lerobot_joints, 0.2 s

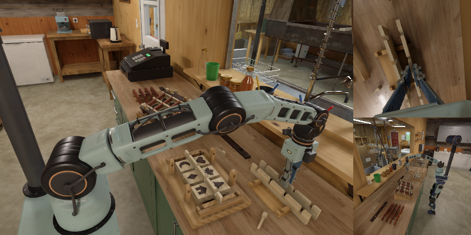R joints 12 68 18 43 -18 72 -88, 712 -66 55, 0 0 -100, 100 -1 0, 9. Torso joints 442. Base. Camera 85 -436 650, 36 79 -49, 91 -41 2
{"j1.pos": 12.0, "j2.pos": 67.5, "j3.pos": 18.4, "j4.pos": 42.9, "j5.pos": -18.0, "j6.pos": 71.6, "j7.pos": -88.4, "grip.pos": 7, "t1.pos": 442.1, "forward.pos": 0.0, "left.pos": 0.0, "turn_left.pos": 0.0}

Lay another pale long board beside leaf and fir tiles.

{"j1.pos": 12.1, "j2.pos": 66.6, "j3.pos": 18.5, "j4.pos": 43.0, "j5.pos": -17.9, "j6.pos": 72.3, "j7.pos": -88.4, "grip.pos": 0, "t1.pos": 442.2, "forward.pos": -0.1, "left.pos": 0.0, "turn_left.pos": 0.0}
